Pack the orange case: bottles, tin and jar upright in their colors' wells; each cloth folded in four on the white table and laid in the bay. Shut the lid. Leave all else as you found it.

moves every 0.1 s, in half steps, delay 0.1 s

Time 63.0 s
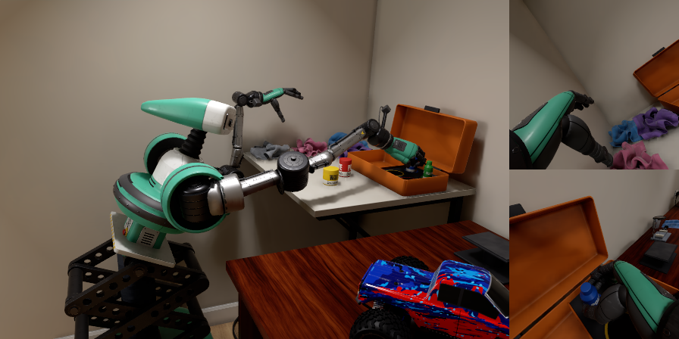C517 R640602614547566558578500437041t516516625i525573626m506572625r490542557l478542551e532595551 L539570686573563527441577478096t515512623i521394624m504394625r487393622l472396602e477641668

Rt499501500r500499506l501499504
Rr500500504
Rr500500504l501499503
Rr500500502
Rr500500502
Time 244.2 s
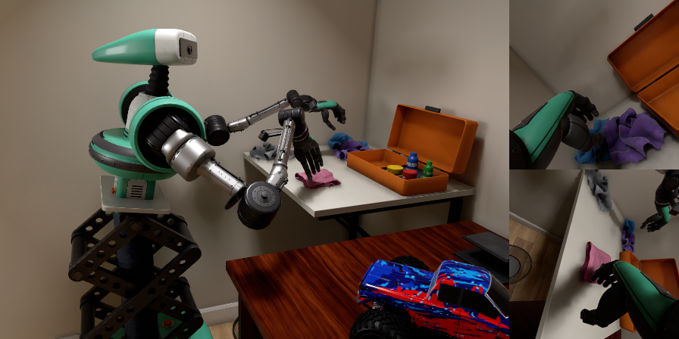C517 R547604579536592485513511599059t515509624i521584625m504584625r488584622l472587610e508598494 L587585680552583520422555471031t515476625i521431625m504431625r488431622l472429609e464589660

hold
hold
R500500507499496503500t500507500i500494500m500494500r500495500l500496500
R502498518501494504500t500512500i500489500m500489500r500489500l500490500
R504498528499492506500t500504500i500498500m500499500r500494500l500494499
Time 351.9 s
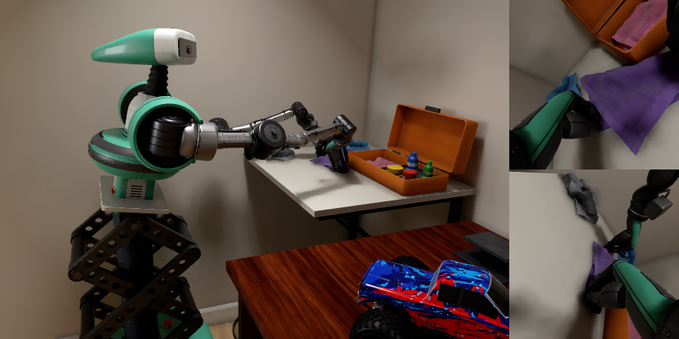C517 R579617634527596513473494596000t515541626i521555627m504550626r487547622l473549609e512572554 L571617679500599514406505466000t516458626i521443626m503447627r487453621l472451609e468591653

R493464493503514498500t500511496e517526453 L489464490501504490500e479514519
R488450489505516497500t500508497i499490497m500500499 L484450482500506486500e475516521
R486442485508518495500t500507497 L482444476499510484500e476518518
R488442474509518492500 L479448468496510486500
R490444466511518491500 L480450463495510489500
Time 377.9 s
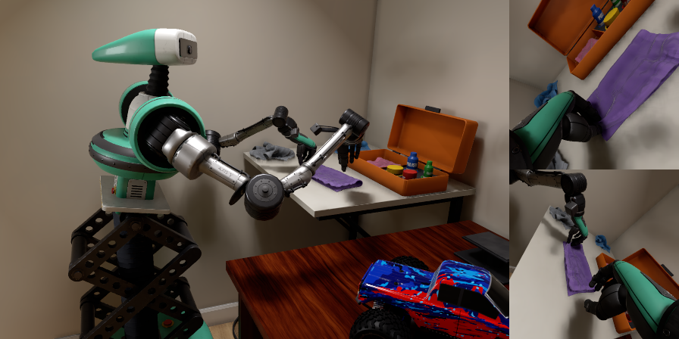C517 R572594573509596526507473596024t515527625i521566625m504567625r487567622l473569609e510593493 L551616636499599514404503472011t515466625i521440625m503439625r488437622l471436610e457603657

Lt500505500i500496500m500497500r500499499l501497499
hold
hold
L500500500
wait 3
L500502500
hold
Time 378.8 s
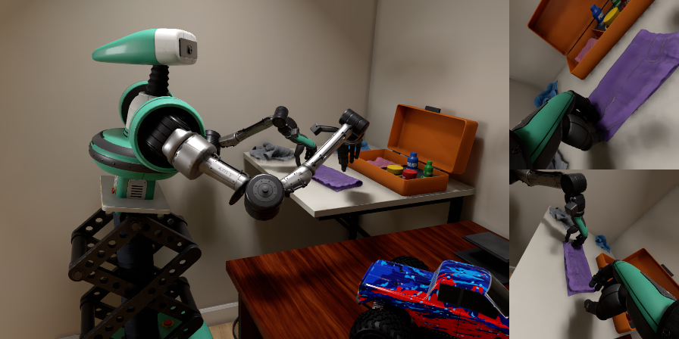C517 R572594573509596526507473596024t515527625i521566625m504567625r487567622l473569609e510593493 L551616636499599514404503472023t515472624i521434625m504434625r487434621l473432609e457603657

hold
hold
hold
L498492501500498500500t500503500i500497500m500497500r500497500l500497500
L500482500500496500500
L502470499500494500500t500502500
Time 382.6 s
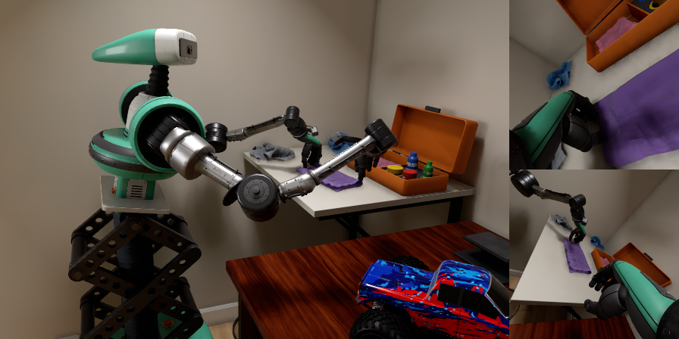C517 R579592545503594535507465593024t515527625i521566625m504567625r487567622l473569609e507590484 L556617641496599509420502440028t515475624i521432625m504432625r487431621l473429609e464596655

L498506501
L498506501
hold
L500506500500500500500
hold
hold
L498506501i500500501
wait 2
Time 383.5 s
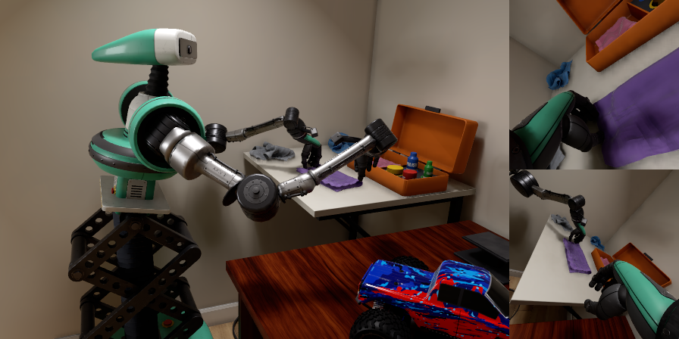C517 R579592545503594535507465593024t515527625i521566625m504567625r487567622l473569609e507590484 L556617641497599510420503440028t515475624i521432626m504432625r487431621l473429609e464596655

Lt500495500i500505500m500505500r500505500l500505500
Li500506500
L498508501t500495500i500507500m500505500r500505500l500505500
Lt500495500i500507500m500505500r500505500l500505500
Li500508499m500505500r500505500l500505500
Lt500495500m500506500r500505500l500505500
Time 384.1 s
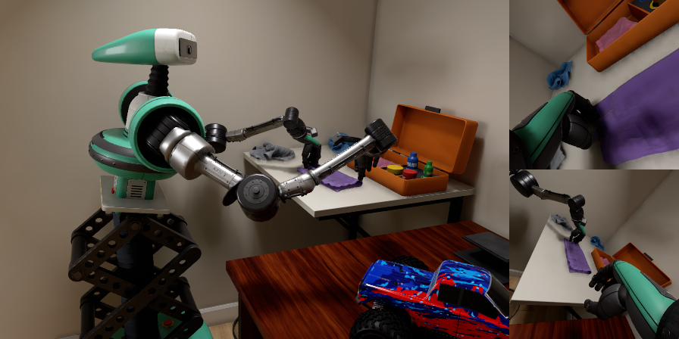C517 R579592545503594535507465593024t515527625i521566625m504567625r487567622l473569609e507590484 L556617641497599510420504440018t515470625i521437626m504437626r487437622l472435609e463596655

Lt500495500i500502499m500506500r500505500l500505500
Lt500495500m500506500r500505500l500505500
Lt500494500m500506500r500505500l500505500
Lt501494500m500506500r500505500l500505500
Lt501494500m500506500r500505500l500505500
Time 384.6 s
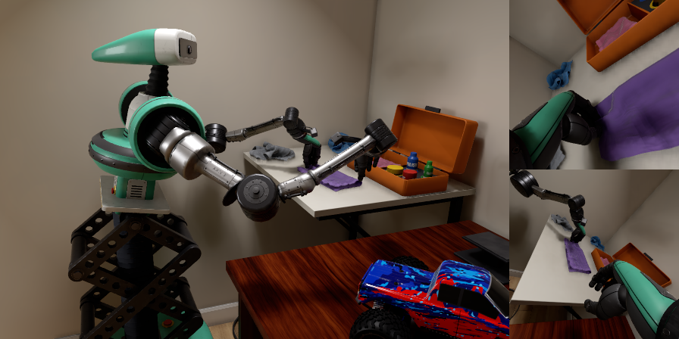C517 R579592545503594535507465593024t515527625i521566625m504567625r487567622l473569609e507590484 L556617641497599510420503440005t514463625i521440625m504446626r487445622l472443609e463596655

Lt501492499m500506499r500505500l500505500
R501500502 Lt501494498i500502499m501503498r500503500l501503500
Lt501490497i500506499m501503498r500502500l501502500
Lt501489496i500507498
L500508500
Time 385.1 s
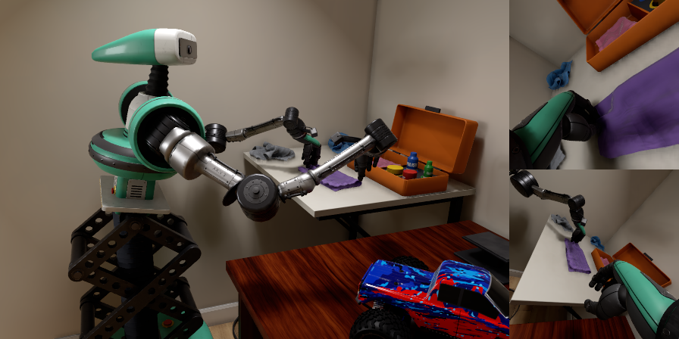C517 R579591545503594535507465593024t515527625i521566625m504567625r487567622l473569609e507590484 L556617641497599510420503440000t515458625i521441625m504451625r487452622l473450609e463596655

hold
hold
hold
hold
hold
hold
L500510500
hold
L499508498
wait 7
L498506504
L494500506501502502500
L490494511502504503500
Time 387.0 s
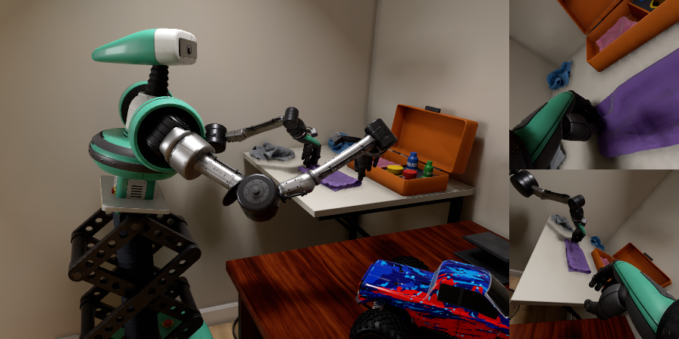C517 R579592545503594535507465593024t515527625i521566625m504567625r487567622l473569609e507590484 L556617642497599510420503440000t515457624i522441625m504451625r487452622l473450609e463596656

L489486517502506503500
L485474524501506502500
L481468526503508501500i499505499
L488466518506508498500
L494466506508508495500
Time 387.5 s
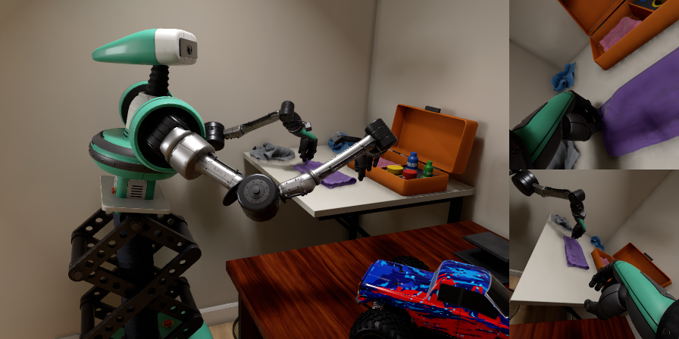C517 R579591545503594535507465593024t515527625i521566625m504567625r487567622l473569609e507590484 L552611647496599514416504445000t515457624i521441626m504451625r487452622l473450609e461595661

L501464494510508493500
L504464488511508491500
L506470484511506491500
L506476484509506492500
L506484484
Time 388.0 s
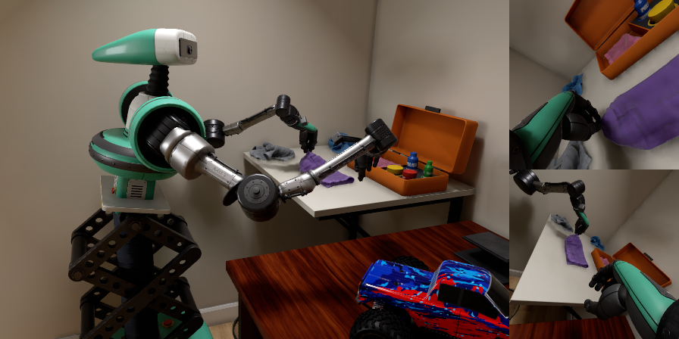C517 R579592545503594535507465593024t515527625i521566625m504567625r487567622l473569609e507590484 L553603645505597523414516452000t515457624i521441626m504451625r487452622l473450609e462593661

L506490487503502498500
hold
hold
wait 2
L500498500
L503494493502502499500
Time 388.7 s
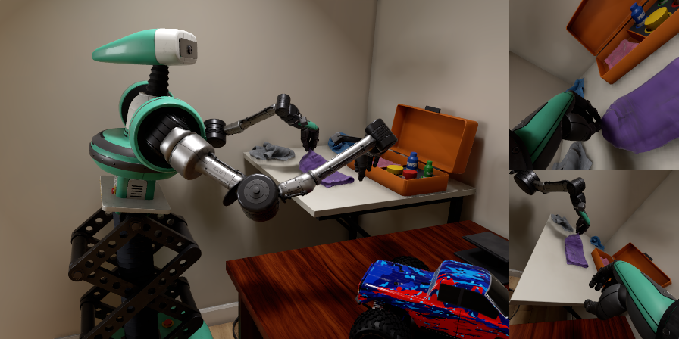C517 R579592545503594535507465593024t515527625i521566625m504567625r487567622l473569609e507590484 L554601643506597524414517453000t515457624i521441626m504451625r487452622l473450609e462592660

L506488487506504498500
L510482479511506498500
L513480472512508500500
L518478462517510501500
L521478455522514500500
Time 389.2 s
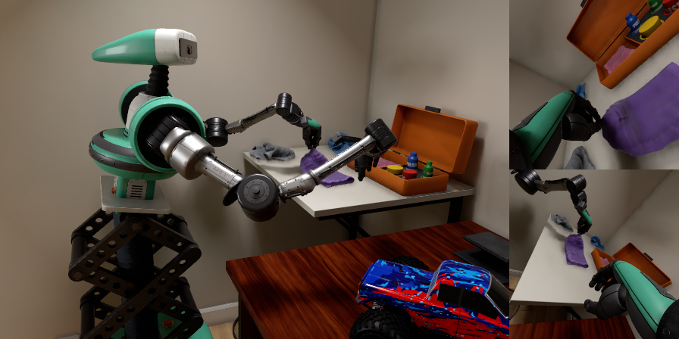C517 R579592545503594535507465593024t515527625i521566625m504567625r487567622l473569609e507590484 L556598639508595530412521458000t515457624i521441626m504451625r487452622l473450609e465590658

L523486451522516500500e524476475
L523494451522516500500e521478474
L522496450520514501500e522482469
L523500447521514503500
L526508445521514503500
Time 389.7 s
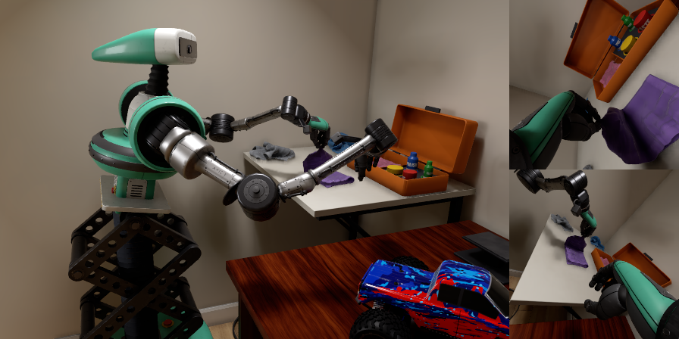C517 R579592545503594535507465593024t515527625i521566625m504567625r487567622l473569609e507590484 L563594626513587548407527476000t515457624i521441626m504451625r487452622l473450609e473584648

L528516444521514503500
L525524443519514504500
L523530444518514502500
L523534447516512502500e515484461
L521538452514510503500e516470466
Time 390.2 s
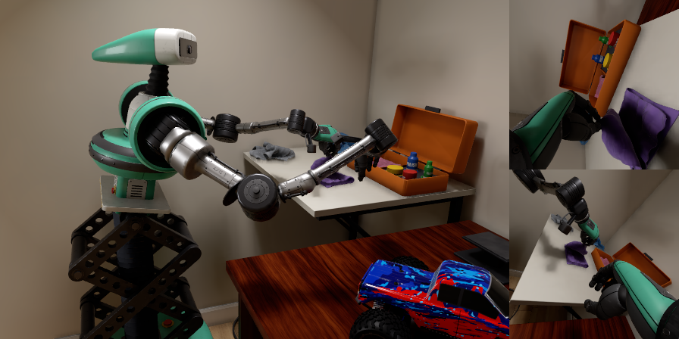C517 R579592545503594535507465593024t515527625i521566625m504567625r487567622l473569609e507590484 L570600611517577562404527493000t515457624i521441626m504451625r487452622l473450609e478581636

L518534462511508502500e514472470
L514528470508506502500e509482473
L508520480506504501500e507488481
L505512490504504499500e503490491
L502506496
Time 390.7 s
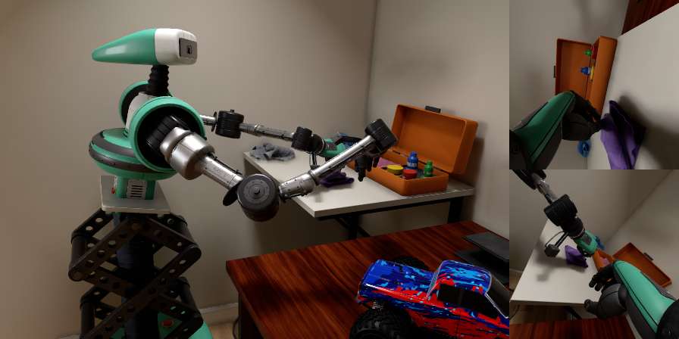C517 R579592545503594535507465593024t515527625i521566625m504567625r487567622l473569609e507590484 L574608603519571568403525500000t515457624i521441626m504451625r487452622l473450609e480577630

hold
hold
hold
L501502497501500502500
L503504493
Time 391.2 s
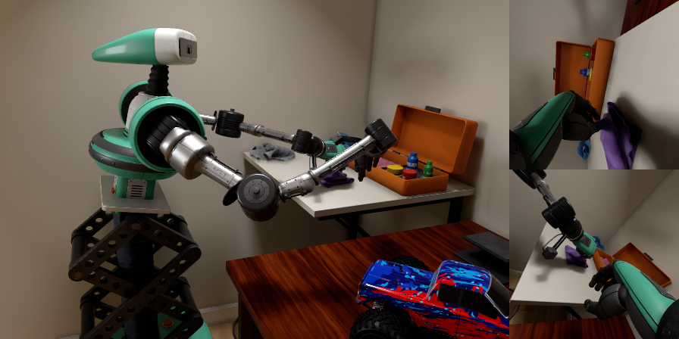C517 R579592545503594535507465593024t515527625i521566625m504567625r487567622l473569609e507589484 L575608603520570568403525502000t515457624i521441626m504451625r487452622l473450609e480576630

L505508490504502502500
L506512487507502503500
L506516484507502503500
L508516480507502503500
L507516481507502503500
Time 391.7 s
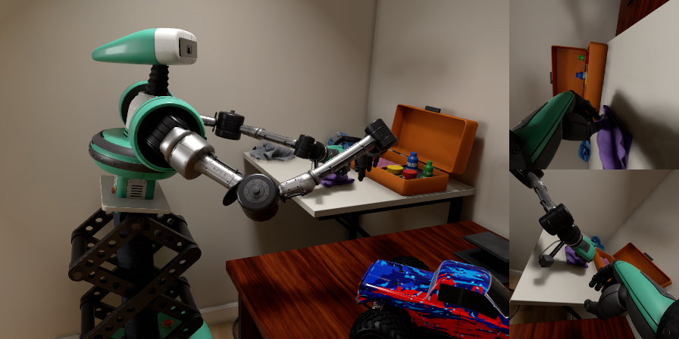C517 R579592545503594535507465593024t515527625i521566625m504567625r487567622l473569609e507589484 L576612599519568571403522504000t515457624i521441626m504451625r487452622l473450609e480577625

L506512484506502501500
L505508490
L503504493503500501500
L501502497
hold
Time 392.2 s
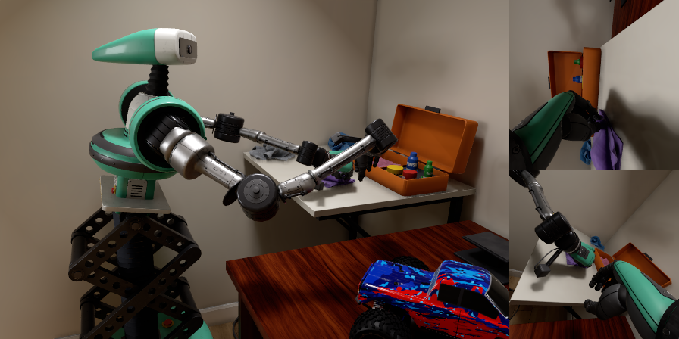C517 R579592545503594535507465593024t515527625i521566625m504567625r487567622l473569609e507589484 L578614596518565574402521506000t515457624i521441626m504451625r487452622l473450609e480577617

hold
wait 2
Lt501492497
Lt501498499i500501499m500497500r500495500l499495501
Lt500510500i500495499m500487500r500490500l498487501
Lt500518500i500490499m500484500r499477502l499481500
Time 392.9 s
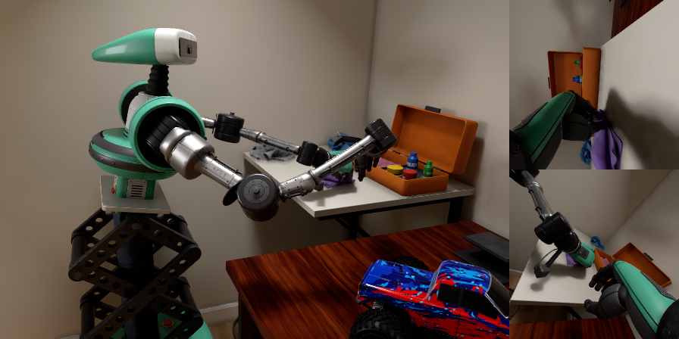C517 R579592545503594535507465593024t515527625i521566625m504567625r487567622l473569609e507589484 L578614596518565574402521506000t515457624i521441625m504450625r487449622l472447610e480577617

Lt500519500i500490500m500488499r500483500l500487500
Lt500512500m500490500l501493499
Lm500494500l501495499
hold
hold
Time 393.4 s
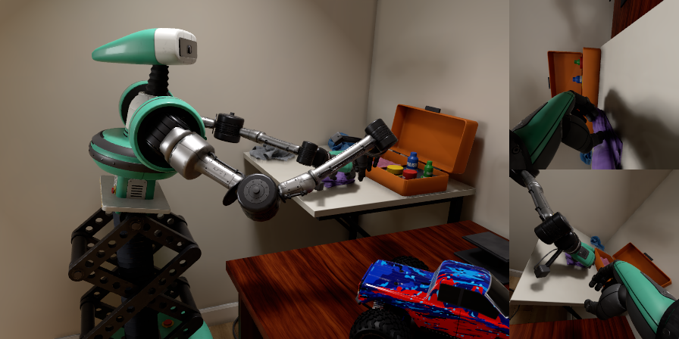C517 R579592545503594535507465593024t515527625i521566625m504567625r487567622l473569609e507589484 L578614596518565574402521506030t515476624i521430625m504432625r487431622l472430609e480577617

L499496498
L499494498
L501494497499500498500
L501494497i500501500
L499494496
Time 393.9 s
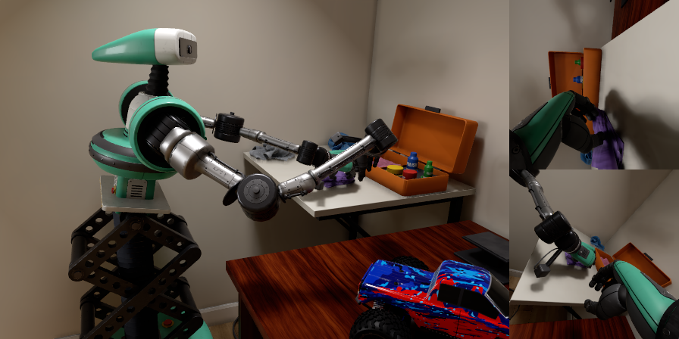C517 R579592545503594535507465593024t515527625i521566625m504567625r487567622l473569609e507589484 L578613596519565574402521506031t515476624i521430625m504431625r487430622l472428609e480577617

L499494498
L499496498
hold
hold
hold
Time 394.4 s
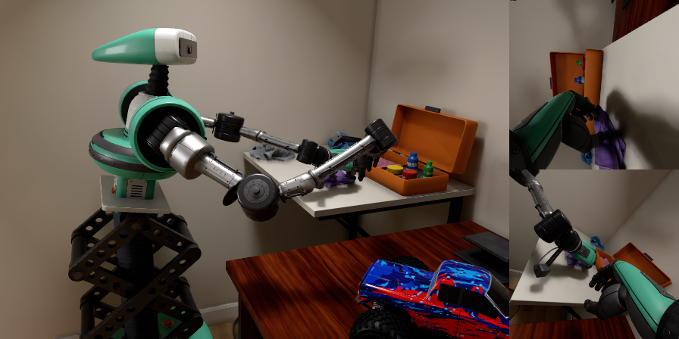C517 R579592545503594535507465593024t515527625i521566625m504567625r487567622l473569609e507589484 L578612595519565574403522506030t515476624i521431625m504431625r487430622l472428609e480577617

L495474508491504501500
L492448513481508500500e505474566
L490444521478510500500e504464579
L486456523478510500500e499466575
L486466526478510500500e492480572
